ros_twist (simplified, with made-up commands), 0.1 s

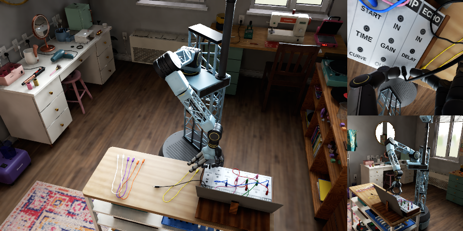R 337 550 70, 8 3 -100, 88 -47 6, 20, tips 0 -23 158, 30 125 157, 0 21 160, -30 123 158. Base. Camera 1189 1318 1410, -46 -62 -63, -80 60 0

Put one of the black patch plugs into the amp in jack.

twist: {linear: {x: 0.000, y: 0.000, z: 0.000}, angular: {x: -0.11, y: 0.12, z: 0.00}}
gripper: {position: 0.020}
thumb: {thumb_x: 0.000, thumb_y: 0.000, thumb_z: 0.000}
index: {index_x: 0.000, index_y: 0.000, index_z: 0.000}
middle: {middle_x: 0.000, middle_y: 0.000, middle_z: 0.000}
ring: {ring_x: 0.000, ring_y: 0.000, ring_z: 0.000}
cmd_vel: {linear: {x: 0.000, y: 0.000}, angular: {z: 0.00}}
